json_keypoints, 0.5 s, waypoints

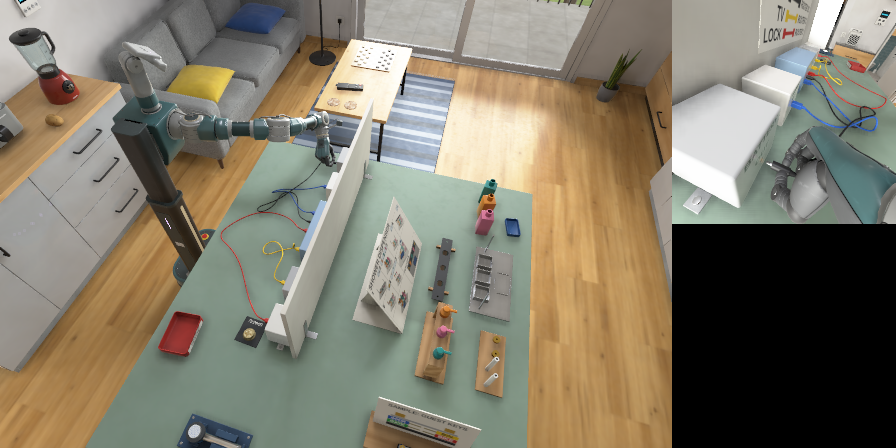R 349 -670 879, 2 -40 -92, -100 -2 -1, 1, tips 20 35 106, 19 57 107, 7 45 63, -10 43 55, -22 42 50. Base. Camera -1008 -1110 2289, 57 18 -80, 29 -96 -1
{"arm": {"points": [347.6, -621.9, 988.8, 359.7, -669.6, 878.9, 339.2, -670.1, 878.7], "thumb": [20.1, 35.4, 106.2], "index": [18.5, 56.7, 107.1], "middle": [6.6, 45.2, 62.6], "ring": [-9.9, 43.2, 55.2], "little": [-21.9, 41.8, 50.3]}, "base": [0.0, 0.0, 0.000]}

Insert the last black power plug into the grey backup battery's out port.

{"arm": {"points": [348.1, -625.1, 988.9, 360.1, -672.8, 879.0, 340.1, -673.3, 878.9], "thumb": [21.1, 42.8, 102.9], "index": [20.6, 48.8, 102.1], "middle": [6.6, 45.2, 62.7], "ring": [-10.6, 43.2, 55.3], "little": [-20.9, 40.1, 51.9]}, "base": [-0.3, 0.3, 0.000]}
